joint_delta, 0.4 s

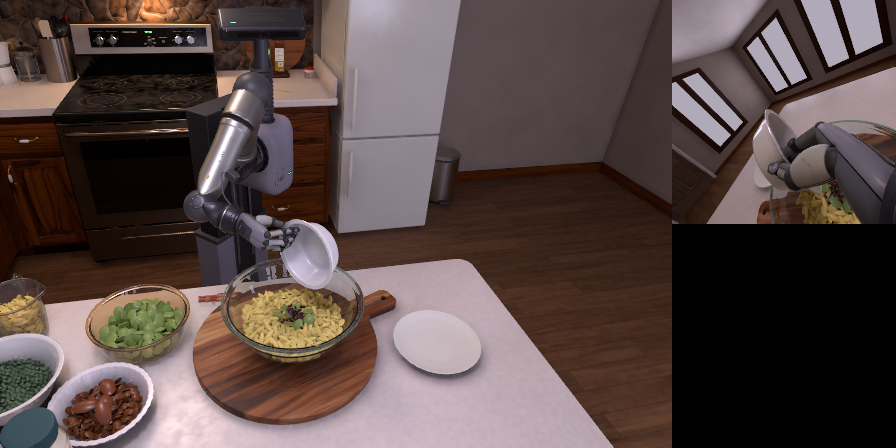R joints 152 8 -64 117 -78 87 138, 429 -372 268, 57 80 -19, 78 -60 -17, 0, tips 14 33 103, 17 43 106, 3 41 105, -10 42 101. Torso joints 791. Camera 946 -1073 827, -43 73 -53, 85 53 4

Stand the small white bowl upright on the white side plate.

R469397536499557429385500t501534479i497472483m501489493r500497499
